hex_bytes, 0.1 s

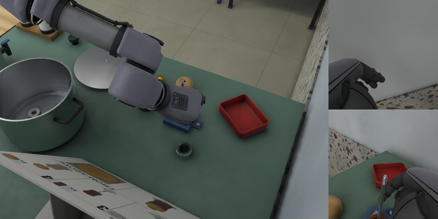R 34 584 486, -2 89 46, 99 6 -9, 42, tips 15 5 124, 24 81 125, 5 43 75, -11 40 66, -27 38 59. L 339 440 750, 0 100 0, -99 0 14, 96, tips 15 12 123, 26 -105 124, 5 -106 125, -16 -106 122, -40 -102 103. Base. Camera 644, -2 78 63, 100 2 0

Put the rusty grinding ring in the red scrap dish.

7D780A84C800800800AA180182D801800800800800800800800800800800800800800800800800800800000800800800800800800800800800800800800800800800800800800
